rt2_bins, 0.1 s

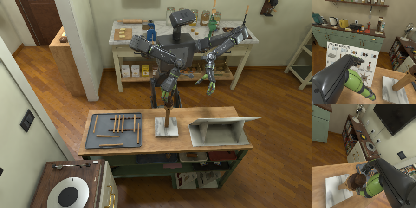R 510 -205 1156, 0 1 -100, 56 -83 0, 49, tips 15 14 125, 24 79 125, 7 79 125, -10 40 66, -22 39 59. L 465 55 1141, 21 -62 -76, -95 -31 -1, 96, tips 15 12 123, 21 -106 124, 4 -106 125, -13 -107 122, -28 -104 102. Base. Camera 1326 -527 1999, -67 19 -72, 26 97 2

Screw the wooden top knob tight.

0 128 128 128 128 128 167 124 128 128 128 128 128 128 128 128 128 128 128 128 128 128 128 128 128 128 128 128 128 0 128 128 128 128 128 128 128 128 128 128 128 128 128 128 128 128 128 128
